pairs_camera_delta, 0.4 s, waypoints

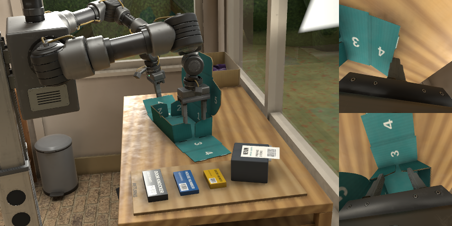R 93 19 1569, 6 93 37, -92 19 -33, 63. L -48 -78 1926, 18 89 42, -37 -33 87, 0. Base. Camera 697, -6 -93 -37

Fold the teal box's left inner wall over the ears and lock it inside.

R: position x=+2 y=+13 z=+4 rotation rx=-0.3 ry=-0.2 rz=+0.6 grip=+1 | L: position x=+13 y=-34 z=-52 rotation rx=-0.3 ry=+1.4 rz=-3.5 grip=+15 | base forward=+0 left=+0 turn_left=+0.0
